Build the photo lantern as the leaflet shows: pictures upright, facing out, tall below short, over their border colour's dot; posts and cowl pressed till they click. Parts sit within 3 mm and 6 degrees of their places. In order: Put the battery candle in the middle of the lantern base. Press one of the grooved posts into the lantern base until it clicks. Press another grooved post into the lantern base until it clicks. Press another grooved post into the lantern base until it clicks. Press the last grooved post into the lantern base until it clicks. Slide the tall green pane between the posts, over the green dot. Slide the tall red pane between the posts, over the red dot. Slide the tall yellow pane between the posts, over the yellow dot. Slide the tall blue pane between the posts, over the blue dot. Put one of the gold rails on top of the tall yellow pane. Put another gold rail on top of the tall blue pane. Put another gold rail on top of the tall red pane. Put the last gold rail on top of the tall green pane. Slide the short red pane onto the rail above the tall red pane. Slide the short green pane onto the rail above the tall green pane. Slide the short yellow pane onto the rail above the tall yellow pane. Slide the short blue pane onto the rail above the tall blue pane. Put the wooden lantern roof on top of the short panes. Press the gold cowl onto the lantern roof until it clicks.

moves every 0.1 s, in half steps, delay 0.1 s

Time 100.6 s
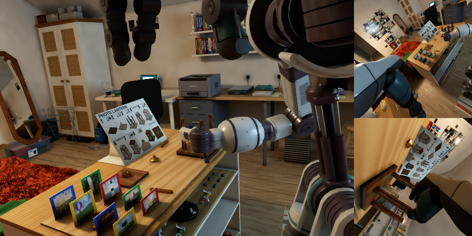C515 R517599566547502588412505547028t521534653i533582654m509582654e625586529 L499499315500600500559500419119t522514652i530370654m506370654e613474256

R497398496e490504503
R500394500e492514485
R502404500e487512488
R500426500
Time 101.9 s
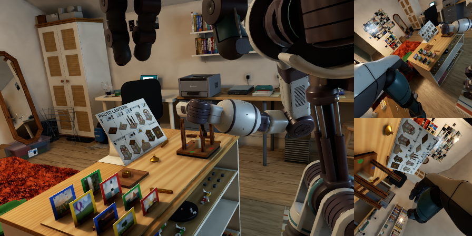C515 R517570565547502588412505547028t521534653i533582654m509582654e621588529 L499499315500600500558500419119t522514652i530370654m506370654e613474256

R489516551492510515500e481494520
R486522575489516523500e474492527
R485524597486520530500e467488532
R484520615483526538500e462484539
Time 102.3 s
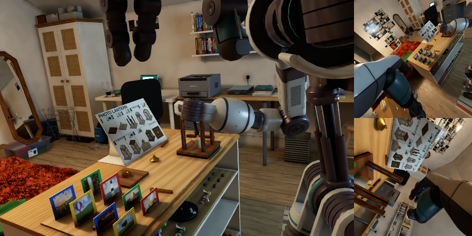C515 R515574577554514583416497555028t521534653i533582654m509582654e617587533 L499499315500600500558501419119t522514652i530370654m506370654e613474256

R491518630480530546500e460480545
R495514641477536553500e457476549
R500506647476540559500e455472550
R506494650477546566500e455468552
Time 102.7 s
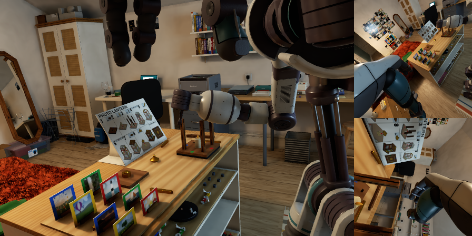C515 R513580603562543565435482574028t521534653i533582654m509582654e609583542 L499499315500600500558501419119t522514652i530370654m506370654e613474256

R513488645476550569500e457464551
R516482637476552571500e461462549
R517472625478552572500e464460546
R521472612480552570500e470462542
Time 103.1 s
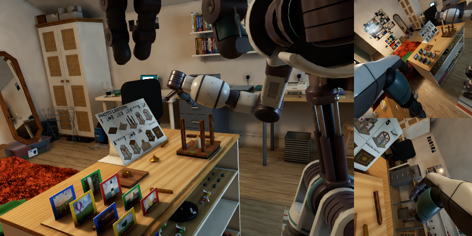C515 R515579630551579533477475594028t521534653i533582654m509582654e599576552 L499499315500600500559501419119t522514652i530370654m506370654e613474256

R521466598483550566500e475464537
R519466581484546558500e478468531
R517466567485540550500e480470528
R513474550486532541500e487476522
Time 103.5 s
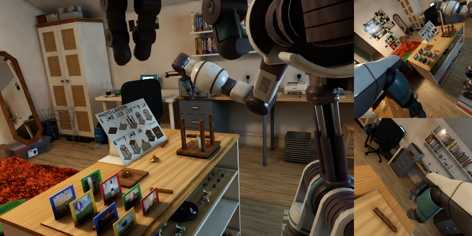C515 R518573648519598509520488597028t521534653i533582654m509582654e593568560 L499499315500600500559501419119t522514652i530370654m506370654e613474256

R509478538490524531500e492482517
R505486523495516520500e495490509
R503492510499508510500e497496504
hold
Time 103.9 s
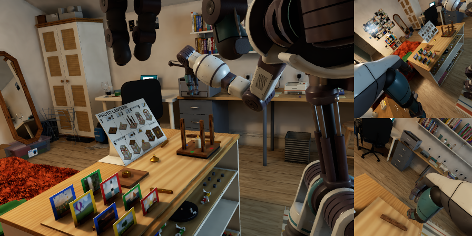C515 R519570654500600500536500593028t521534653i533582654m509582654e590564564 L499499316500600500558501419119t522514652i530370654m506370654e613474256

hold
hold
hold
hold
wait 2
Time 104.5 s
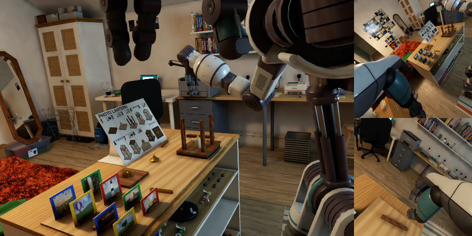C515 R519569654500600501536500593028t521534653i533582654m509582654e590564564 L499499315500600500559500419119t522514652i530370654m506370654e613474256

hold
B496498500
B486492500
B472484500
B460477500
B454474500
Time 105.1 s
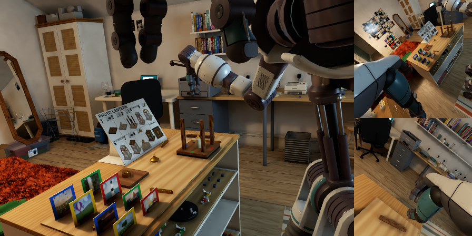C515 R522569656501600501536499593028t521534653i533582654m509582654e596564566 L502500317501600501558500419119t522514652i530370654m506370654e618474258

B456476499
B467481499
B483490500
hold
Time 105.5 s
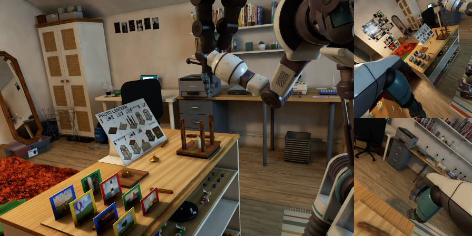C515 R545570664499600500536500593028t521534653i533582654m509582654e615564572 L525498325499600500558501419119t522514652i530370654m506370654e637474265

hold
R490498497
hold
hold
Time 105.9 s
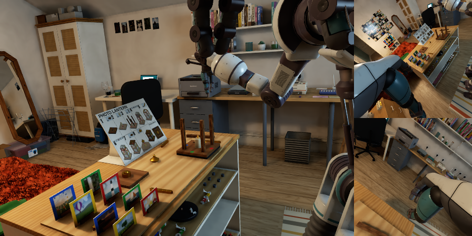C515 R542569663500600501536499593028t521534653i533582654m509582654e615564573 L522500324500600500558500419119t522514652i530370654m506370654e638474265

hold
hold
hold
hold
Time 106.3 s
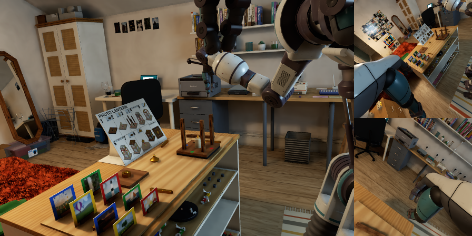C515 R544569664499600501536500593028t521534653i533582654m509582654e616564573 L524499325499600500558501419119t522514652i530370654m506370654e638474265

hold
hold
R496502501
R480506499502498500500e499494506
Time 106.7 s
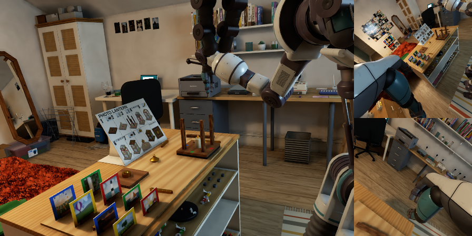C515 R544569664500600501536499593028t521534653i533582654m509582654e615564573 L524499325500600500558500419119t522514652i530370654m506370654e638474265

R460510495502496500500e501486510
R445516492502494500500e500478516
R433522491504492503500e497474520
R427536486504492503500e497472520
